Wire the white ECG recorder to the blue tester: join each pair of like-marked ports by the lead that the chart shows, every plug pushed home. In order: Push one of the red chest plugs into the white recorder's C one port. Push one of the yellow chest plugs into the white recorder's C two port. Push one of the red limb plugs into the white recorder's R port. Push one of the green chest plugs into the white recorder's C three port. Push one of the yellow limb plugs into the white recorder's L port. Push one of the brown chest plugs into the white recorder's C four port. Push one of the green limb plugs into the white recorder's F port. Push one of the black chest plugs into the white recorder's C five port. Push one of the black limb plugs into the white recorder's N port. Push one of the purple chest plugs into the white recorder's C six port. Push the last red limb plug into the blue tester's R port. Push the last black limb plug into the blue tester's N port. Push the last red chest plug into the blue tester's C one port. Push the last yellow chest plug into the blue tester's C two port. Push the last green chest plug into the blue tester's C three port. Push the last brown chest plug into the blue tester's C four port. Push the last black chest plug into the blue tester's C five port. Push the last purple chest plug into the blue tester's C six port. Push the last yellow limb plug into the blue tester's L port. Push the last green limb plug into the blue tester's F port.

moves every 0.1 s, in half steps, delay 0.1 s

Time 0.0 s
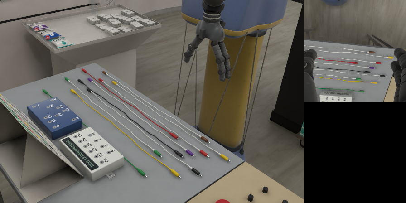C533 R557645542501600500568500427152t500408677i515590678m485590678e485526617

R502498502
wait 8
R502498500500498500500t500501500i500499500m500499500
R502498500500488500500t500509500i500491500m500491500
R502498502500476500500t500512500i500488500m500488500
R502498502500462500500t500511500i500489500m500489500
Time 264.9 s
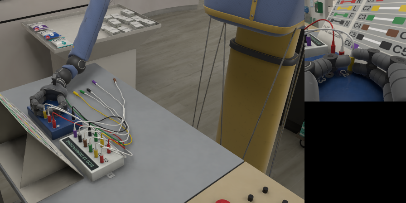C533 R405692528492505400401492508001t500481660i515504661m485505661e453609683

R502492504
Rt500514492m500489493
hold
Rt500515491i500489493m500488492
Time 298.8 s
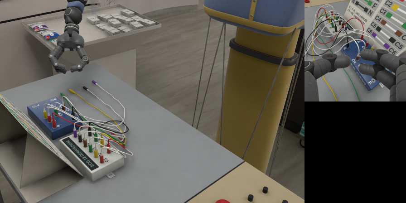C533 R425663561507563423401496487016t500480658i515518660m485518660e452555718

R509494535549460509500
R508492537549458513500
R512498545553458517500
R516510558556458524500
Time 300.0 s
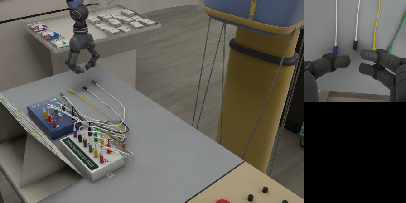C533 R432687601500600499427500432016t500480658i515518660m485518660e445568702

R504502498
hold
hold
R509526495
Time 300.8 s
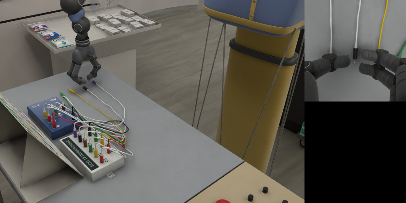C533 R435701598501600500427500432016t500480658i515518660m485518660e445577697

R506542499500500502500
R504520502
hold
Rt500500501m500501501
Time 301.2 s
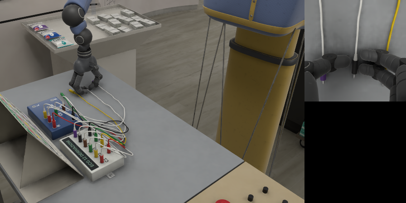C533 R436709597500600500427500432015t500480658i515518659m485518659e445580696

hold
Rt500504501i500497501m500497501
Rt500505501i500496501m500496501
hold
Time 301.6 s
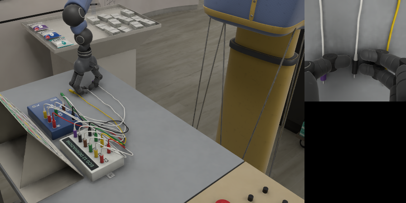C533 R436709597500600500427500432011t500483658i515516660m485516660e445580696

Rt500503500i500495500m500496500
Rt500503500i500495500m500495500
Rt500498500m500501500
Rt500499500i500500501m500500501
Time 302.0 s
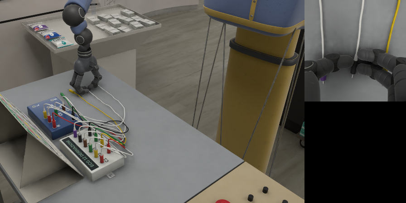C533 R436709597500600500427500432005t500485658i515512660m485513660e445580696

Rt500506497i500495498m500495498
Rt500513493i500490495m500489495
Rt500517489i500487492m500486492
R504498502t500516490i500487493m500486493
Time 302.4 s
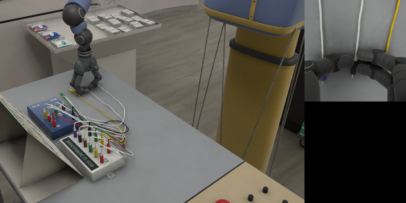C533 R436709597500600500427500432002t500487657i515511659m485512659e445580696

R504480500t500514492i500489494m500488494
R504456500t500511494i500490496m500490496
R507422495t500509495i500492496m500491496
R507398487498502498500t500507496i500493497m500493497
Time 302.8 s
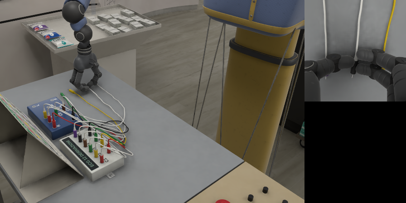C533 R436701597500600500427499432002t500487657i515511659m485512660e445576698

R494390459485510486500t500505498i500495498m500495498
R473392431470520473500t500503499i500497499m500496499
R453406409455528463500t500502499i500498499m500497499e503456526
R442424394444534460500t500503499i500498499
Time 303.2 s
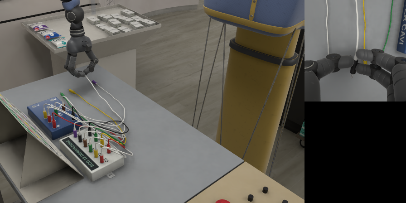C533 R431679584514597480419500442002t500486658i515511660m485512660e444568702

R442442392435538462500t500504498i500497499m500497499
R450458399433540467500
R457472409434540475500t500505497m500496498
R464484416436540480500i500496498m500495498
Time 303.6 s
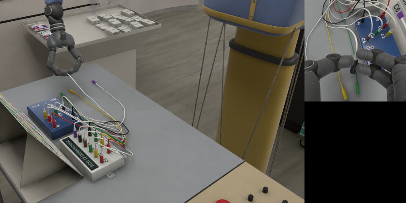C533 R421671563523578441407500463002t500486658i515510660m485512660e447566706

R471496429437538486500
R478508442439536490500t500506497i500495498
R485520452440532494500
R491540469442530496500t500508496i500495497m500494497
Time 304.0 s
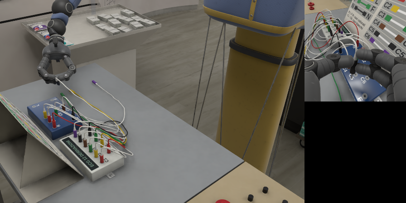C533 R414671547509540409401500490002t500486659i515510660m485511660e453578710

R499558486444528499500e548630487
R504562498452524499500t500509495i500494496m500493496
R506552503462520502500
R506532503474514503500
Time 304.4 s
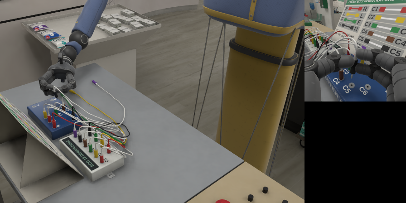C533 R413681545495509401400500505001t500487659i515510660m485511660e462602707

Rt500510494i500492496m500492496
R502500498
R502500500
Rt500511493i500491495m500491495
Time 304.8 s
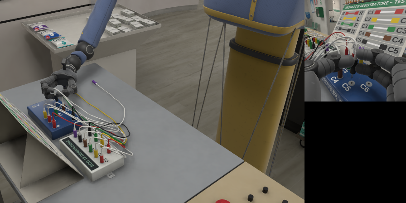C533 R413683545492503400400500508001t500487659i515510660m485511660e464607706

hold
R504500500t500512493i500490495m500490495
R502510500
R502516500t500513492i500489494m500489495
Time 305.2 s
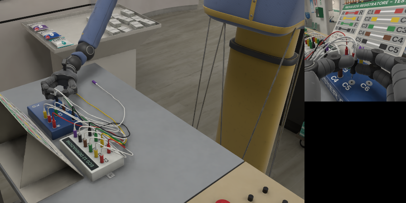C533 R413684545491503400400500509001t500487659i515510660m485511660e465608705

R502514496
R503508492t500514491i500488493m500488494
R501506492
R503506494t500515490m500487493
